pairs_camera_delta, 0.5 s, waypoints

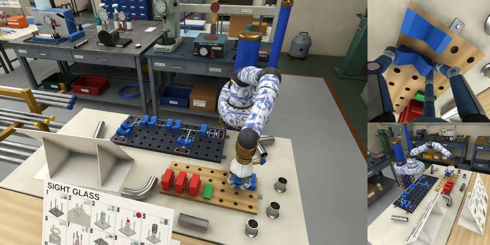R 228 260 945, 0 80 60, -26 58 -77, 50, tips 0 -77 146, 8 7 147, -8 7 147. Base. Camera 818, -1 -80 -60

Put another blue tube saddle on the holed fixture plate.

position x=+0 y=+0 z=+0 grip=-14 thumb thumb_x=+0 thumb_y=+20 thumb_z=+3 index index_x=+4 index_y=-10 index_z=-2 middle middle_x=-1 middle_y=-10 middle_z=-3 | base forward=+0 left=+0 turn_left=+0.0
